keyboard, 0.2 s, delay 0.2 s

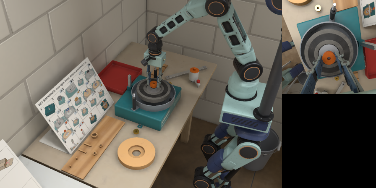R 73 1069 1366, 0 100 0, -90 0 43, 40. Base. Camera 2032, 0 64 76, 100 -1 0

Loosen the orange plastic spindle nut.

> q26 x9
